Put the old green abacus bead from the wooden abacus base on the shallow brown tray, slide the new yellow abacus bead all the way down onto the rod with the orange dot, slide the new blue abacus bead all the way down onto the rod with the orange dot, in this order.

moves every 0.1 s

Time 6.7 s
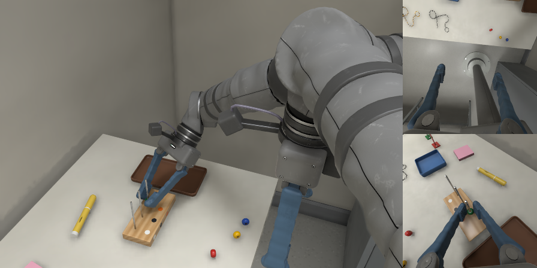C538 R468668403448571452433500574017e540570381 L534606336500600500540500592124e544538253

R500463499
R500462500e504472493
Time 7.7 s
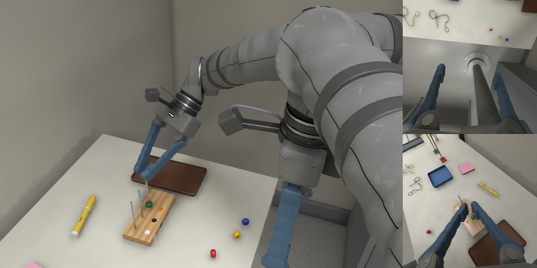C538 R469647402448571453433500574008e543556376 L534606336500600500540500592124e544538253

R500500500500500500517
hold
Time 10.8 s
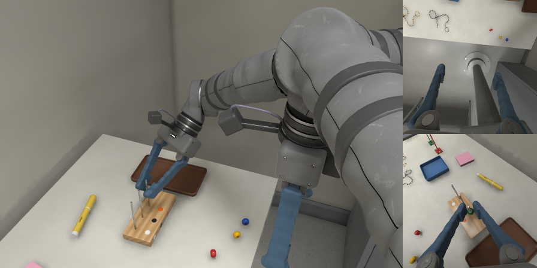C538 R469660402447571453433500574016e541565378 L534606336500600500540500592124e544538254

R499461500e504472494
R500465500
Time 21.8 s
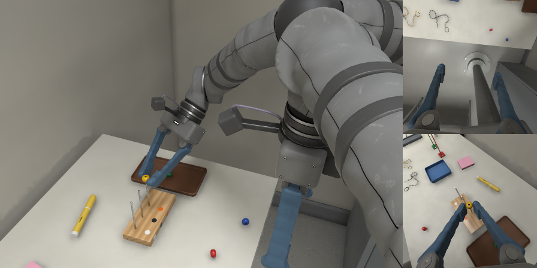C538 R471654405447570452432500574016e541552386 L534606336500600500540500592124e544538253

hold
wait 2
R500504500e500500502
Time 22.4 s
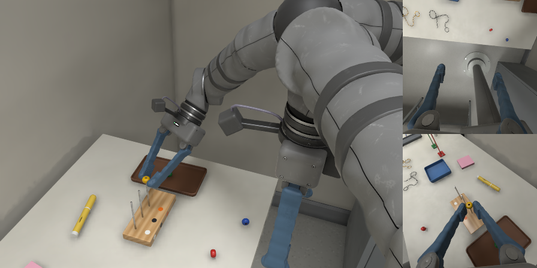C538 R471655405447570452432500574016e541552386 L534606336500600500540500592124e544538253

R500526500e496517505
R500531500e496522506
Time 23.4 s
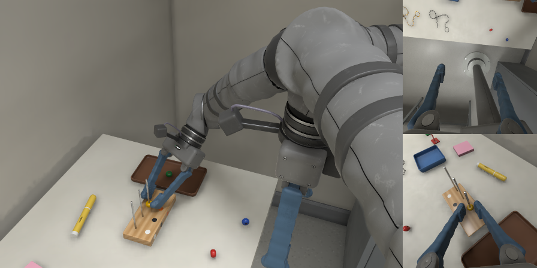C538 R471672404448571452432499574022e539567387 L534606336500600500540500592124e544538253

R508494507
R517488514499501499511
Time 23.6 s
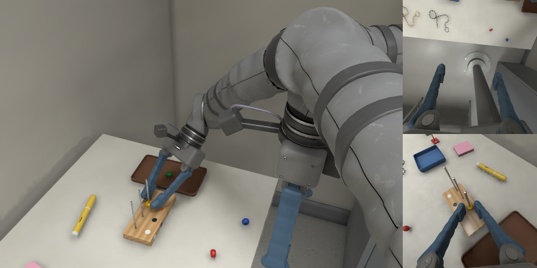C538 R471671405448571452432499574022e539567387 L534606336500600500540500592124e544538253

R529483518495505494500
R538482515490510487500
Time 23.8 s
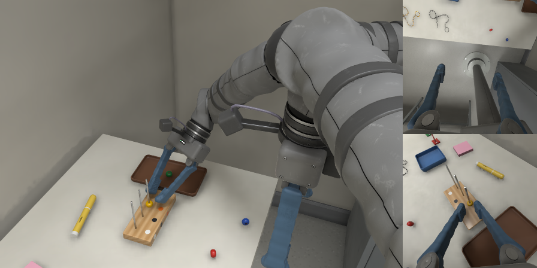C538 R475669408448571453433501575022e539564388 L534606336500600500540500592124e544538253

R543486505481518477500
R545491495474525467500
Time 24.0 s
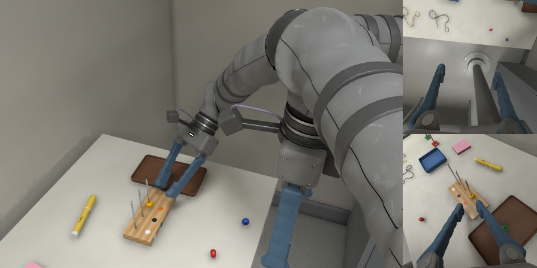C538 R482666410451572451440513579033e539560388 L534606336500600500540500592124e544538253

R545496486471531460500
R546498482471533456500e502489501
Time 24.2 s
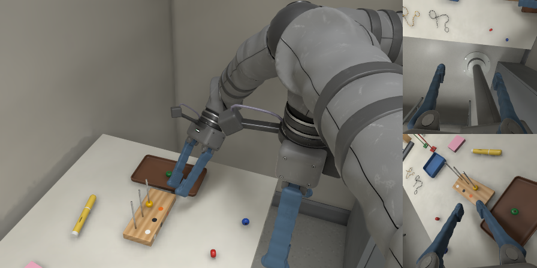C538 R489665409458574448458536584033e540558389 L534606336500600500540500592124e544538253

R546498481472534453500
R546498481474535452500
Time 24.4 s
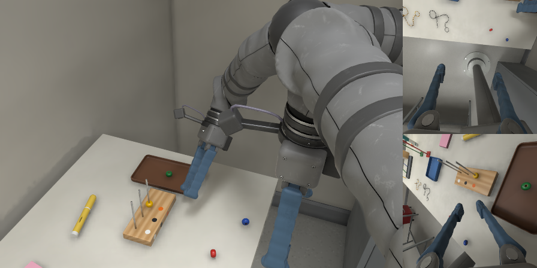C538 R496665406466575444485555582033e540556388 L534606336500600500540500592124e544538253

R546499481477535450500
R546499481480535449500
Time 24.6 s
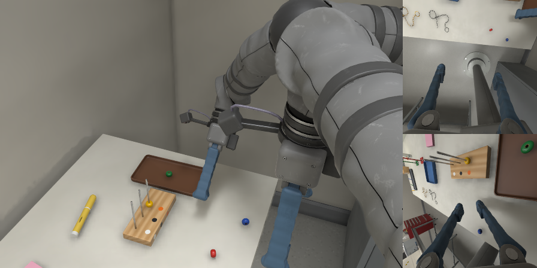C538 R503665403475576440517565574033e540556387 L534606336500600500540500592124e544538253

R546499480483535448500
R545499481486535448500e501506488
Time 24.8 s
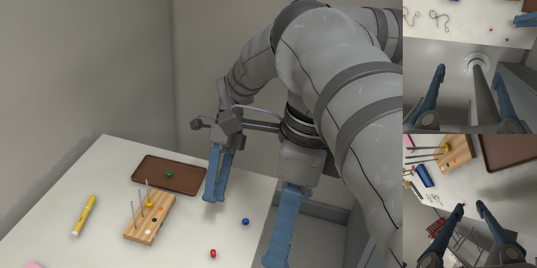C538 R511664400484576437549562562033e540556385 L534606336500600500540500592124e544538253

R544499482489534448500
R542500483492532449500
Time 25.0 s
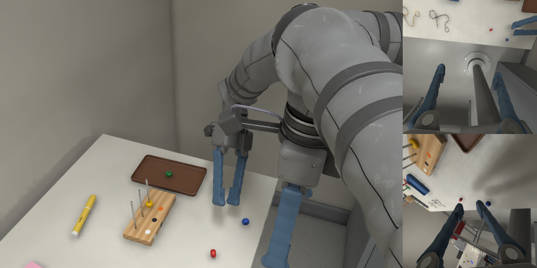C538 R518664397493575434575547546033e541557383 L534606336500600500540500592124e544538254

R535504486494528455500
R527510489496523463500
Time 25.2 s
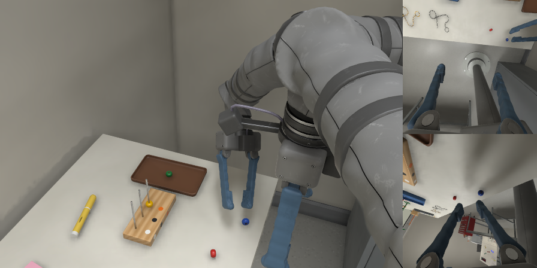C538 R524664395502574432592526531033e541560381 L534606336500600500540500592124e544538254

R517518493497516473500
R509522496498511481500
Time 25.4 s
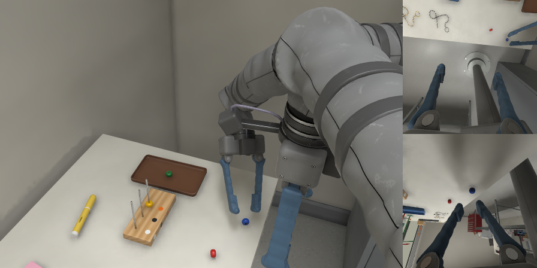C538 R528667394507572431598509520033e541563380 L534606336500600500540500592124e544538254

R504518498499506489500
hold
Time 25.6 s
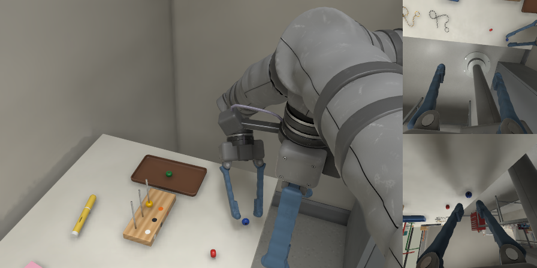C538 R529670393511571430599501516033e540568380 L534606336500600500540500592124e544538253

hold
hold
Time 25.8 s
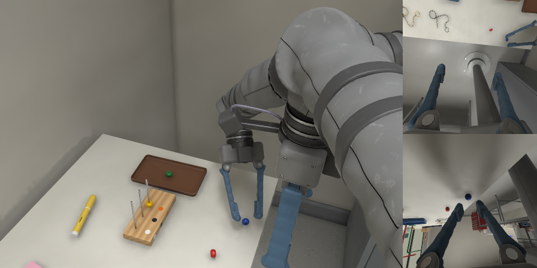C538 R529671393511571430599500515033e540569381 L534606336500600500540500592124e544538253

hold
R500506501500500500492e499502503
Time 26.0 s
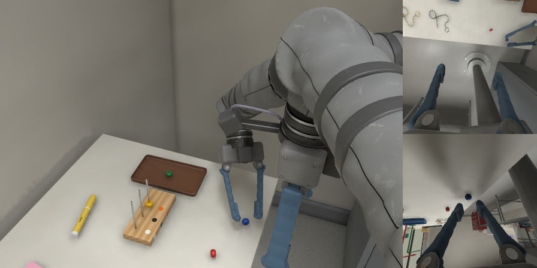C538 R529671393511571430599500515033e540569380 L534606336500600500540500592124e544538253

R499512501500501500500e499507504
R499516501e499511505
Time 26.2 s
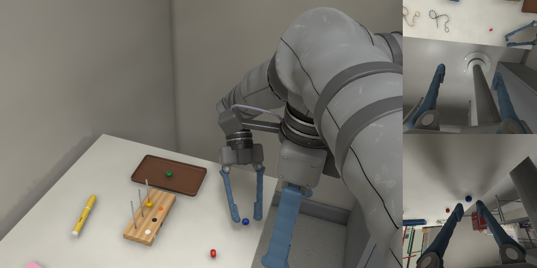C538 R529673393511570430599500515033e540569381 L534606336500600500540500592124e544538253

R500516501
R500512501
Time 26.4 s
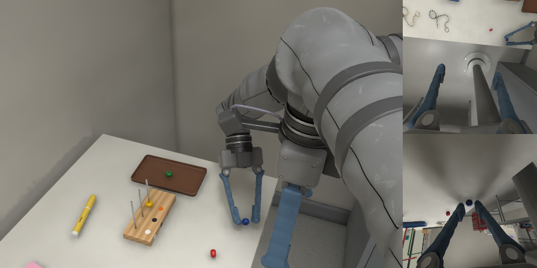C538 R529676394511570430599499514025e540571382 L534606336500600500540500592124e544538253

R500506500
hold
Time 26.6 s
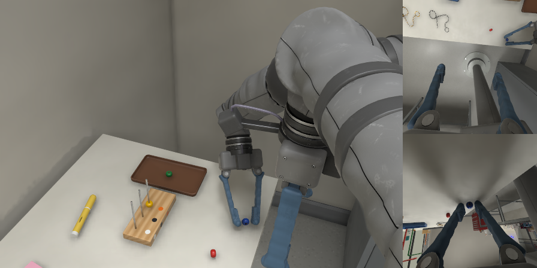C538 R529677394510570430599500514025e540573382 L534606336500600500540500592124e544538253

hold
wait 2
R500500500500500500484
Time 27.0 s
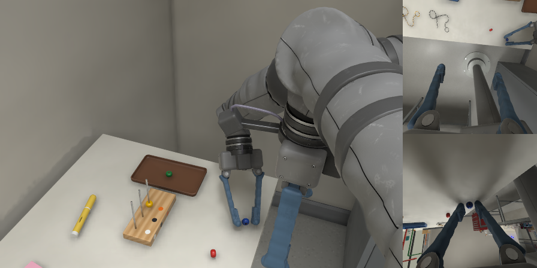C538 R529677394510571430599500514025e540573382 L534606336500600500540500592124e544538253

hold
hold
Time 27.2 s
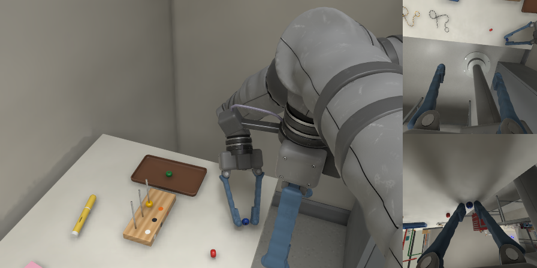C538 R529677394510571430599500514017e540573382 L534606336500600500540500592124e544538253

hold
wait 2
R500497500
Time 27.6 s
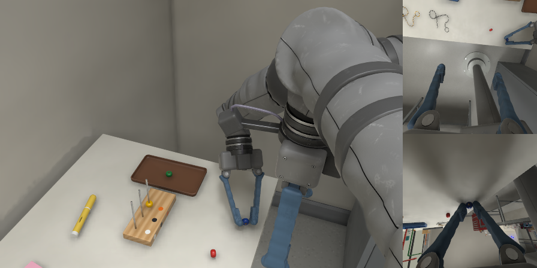C538 R529677394510571430599500514016e540573382 L534606336500600500540500592124e544538253

R500490500
R500486500
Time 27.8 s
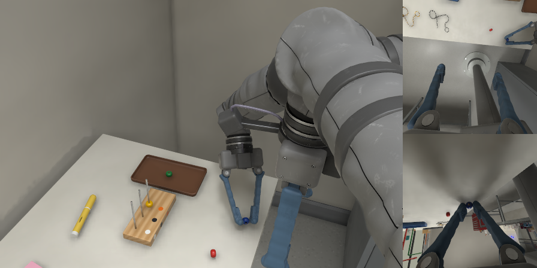C538 R529675394510571430599500514016e540572382 L534606336500600500540500592124e544538253

hold
hold
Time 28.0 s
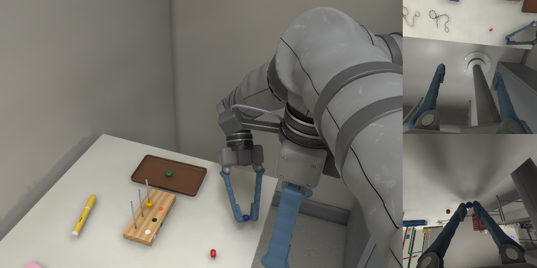C538 R529673394510571430599500514016e540570381 L534606336500600500540500592124e544538253

hold
hold
R496489501500496506500
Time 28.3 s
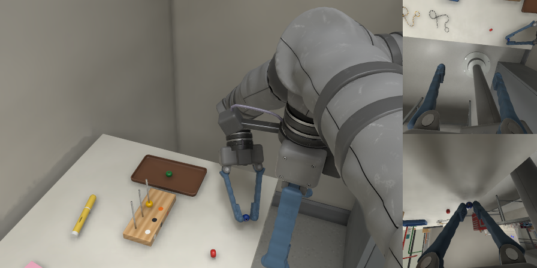C538 R529673394510571430599500514016e540570381 L534606336500600500540500592124e544538253

R491479502501492514500
R481471505502485525500e502467500
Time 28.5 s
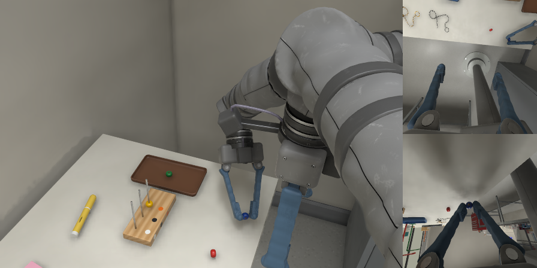C538 R528671394509571430598505517016e540567381 L534606336500600500540500592124e544538253

R472471507503478534500e503464503
R462475510504473542500e502467508
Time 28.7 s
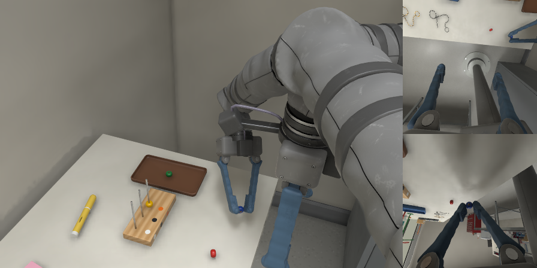C538 R524666395503573432594521527016e541562381 L534606336500600500540500592124e544538253

R457479512506470546500e502473511
R453482514509468548500e502477510
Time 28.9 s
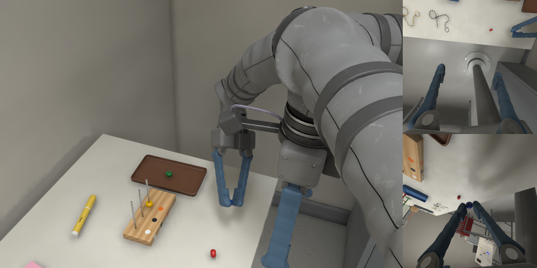C538 R517662396496574433581542542016e541557383 L534606336500600500540500592124e544538253

R451483514512468549500e502480508
R451484514515467549500e502482506
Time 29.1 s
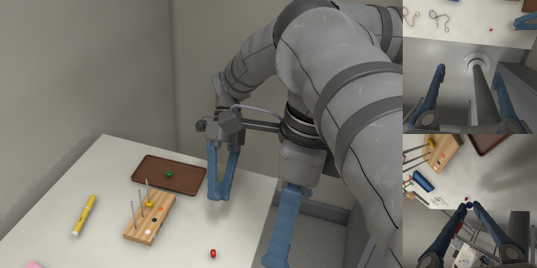C538 R510660398488575435558558557016e541554384 L534606336500600500540500592124e544538253

R451484514517467548500e502485506
R451484515519467547500
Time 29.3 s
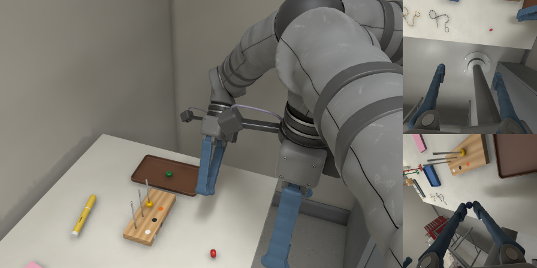C538 R502657400479576438529565570016e541551386 L534606336500600500540500592124e544538253

R451484515521467546500
R451484515524467545500
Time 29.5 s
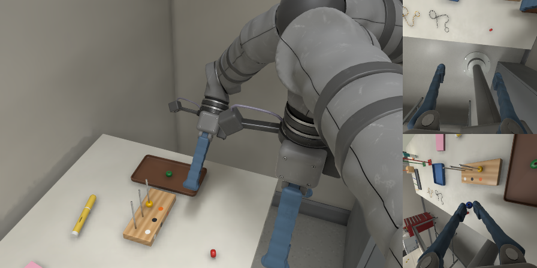C538 R494655402471575441499562579016e542549386 L534606336500600500540500592124e544538253

R452484514526468543500
R456486512526471539500
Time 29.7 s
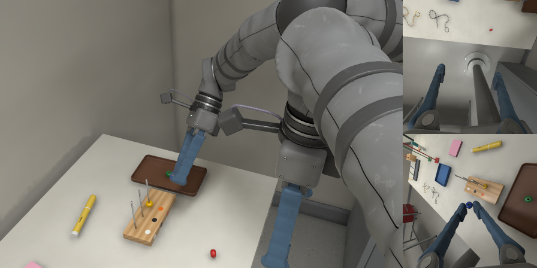C538 R486652405463574444470547583016e542549386 L534606336500600500540500592124e544538253

R462489510524474535500e501498498
R470493506520480527500e500500498
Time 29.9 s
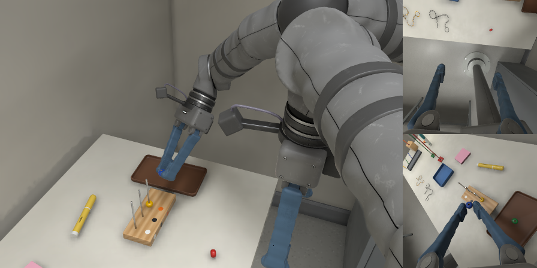C538 R479650406456573448450528582016e542549386 L534606336500600500540500592124e544538253

R476497502515485520500
R480502497512490515500
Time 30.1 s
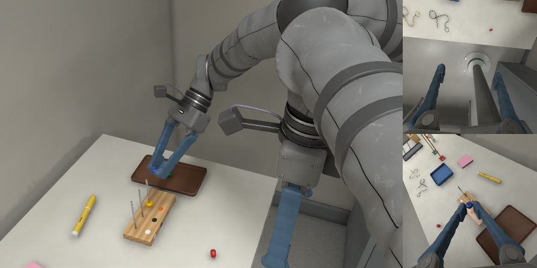C538 R475649407452572450439513578016e542549386 L534606336500600500540500592124e544538253

R484506493509492511500
R489507494506495507500
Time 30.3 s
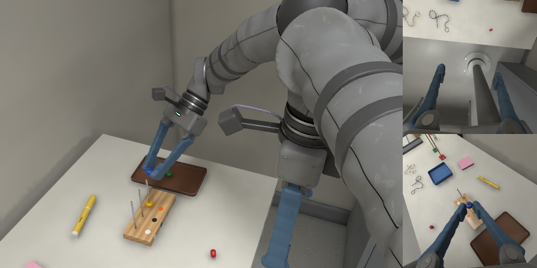C538 R472650406449571451434505575016e542550385 L534606336500600500540500592124e544538254

R495507496
hold
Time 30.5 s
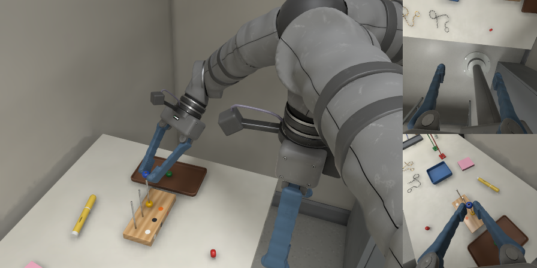C538 R471651405448571452433501574016e542551384 L534606336500600500540500592124e544538254

hold
R500501500500500501500
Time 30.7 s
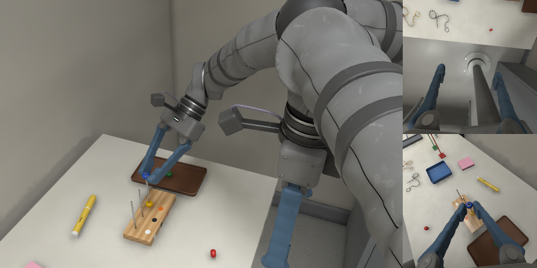C538 R471652405448571452433500574016e542552384 L534606336500600500540500592124e544538254

hold
hold
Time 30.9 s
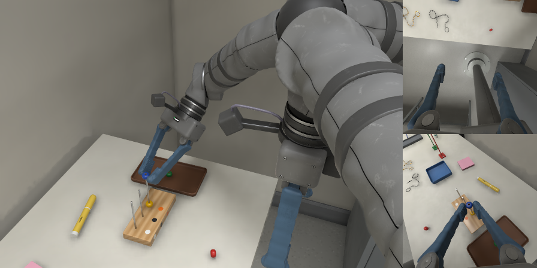C538 R471652405448571452433500574016e542552384 L534606336500600500540500592124e544538254

R500500500
hold
R500501501
R500503501
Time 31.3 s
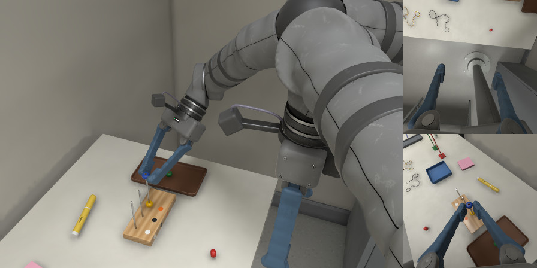C538 R471652405447570452433500574016e542552384 L534606336500600500540500592124e544538253

R500504501
R500505500
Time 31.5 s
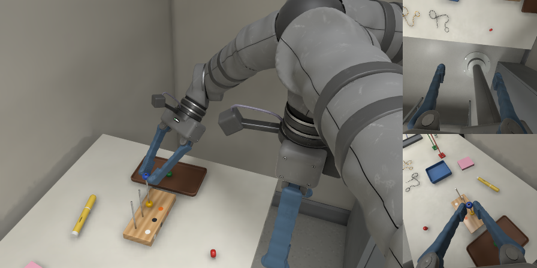C538 R471653405448570452433500574016e541552384 L534606336500600500540500592124e544538253

R500505500
R500505500
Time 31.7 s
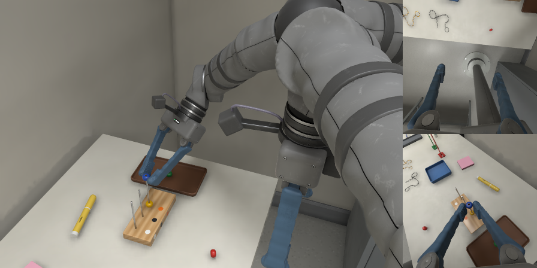C538 R471653405448570452433500574016e541553384 L534606336500600500540500592124e544538253

hold
hold
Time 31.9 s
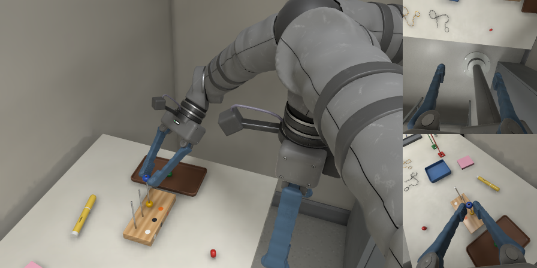C538 R471654405448570452433500574016e541553385 L534606336500600500540500592124e544538253

hold
hold
R500504500
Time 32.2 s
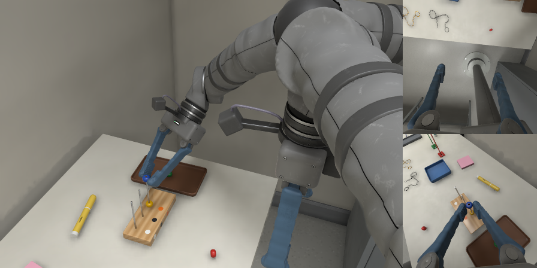C538 R471654405447570452433500574016e541553385 L534606336500600500540500592124e544538253

R500509500
R500518500
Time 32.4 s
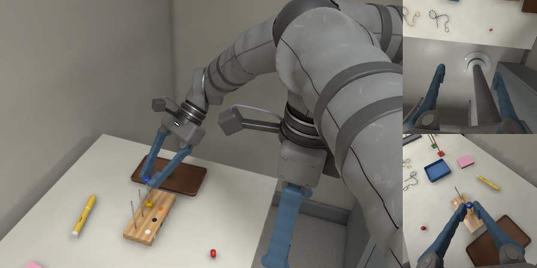C538 R471656405448570452433500574016e541554385 L534606336500600500540500592124e544538253

R500526500
R500532500
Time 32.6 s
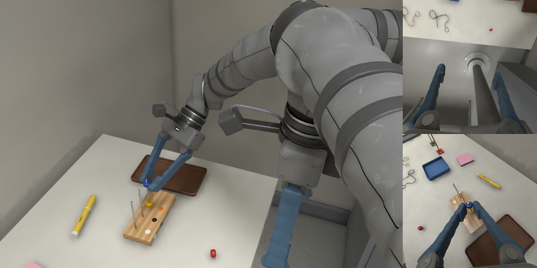C538 R471660405448570452432500574016e540557385 L534606336500600500540500592124e544538253

R500535500e496524508
R500533500e497522508
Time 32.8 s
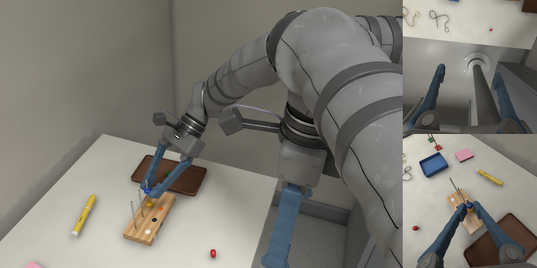C538 R471666405448570452432500574016e540561387 L534606336500600500540500592124e544538253

R500529500500500500510
R500520500501500500506
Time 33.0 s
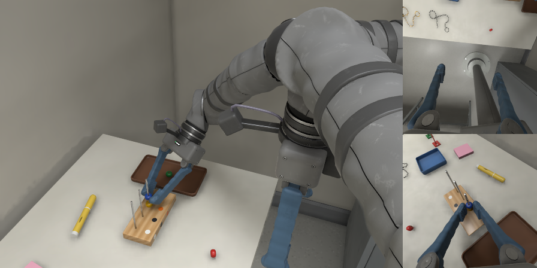C538 R471670405448570452432500574016e539564388 L534606336500600500540500592124e544538253

hold
hold
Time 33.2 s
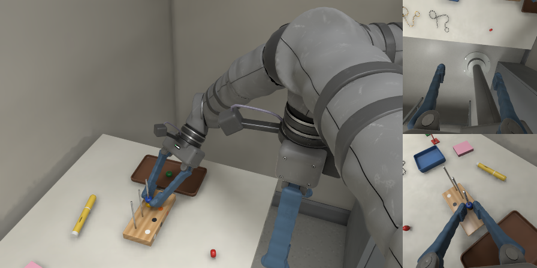C538 R471672405448571452432500574022e539566388 L534606336500600500540500592124e544538253

hold
hold
